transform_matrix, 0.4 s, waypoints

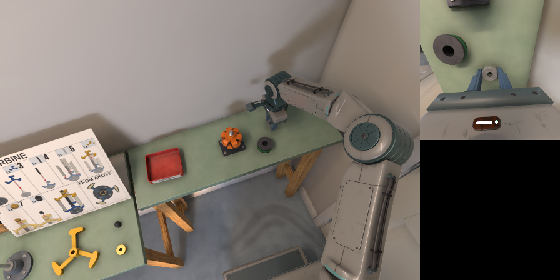R 653 -166 25, 1 1 -100, 100 2 1, 34. Base. Camera 198 123 907, 47 -5 -88, -30 -95 -11
matrix: -0.020 1.000 0.006 0.653 1.000 0.020 0.009 -0.166 0.009 0.006 -1.000 0.025; gripper: 0.034
base: 0.000 0.000 0.000

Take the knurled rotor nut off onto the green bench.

matrix: -0.001 1.000 0.014 0.653 1.000 0.001 0.010 -0.166 0.010 0.014 -1.000 0.013; gripper: 0.024
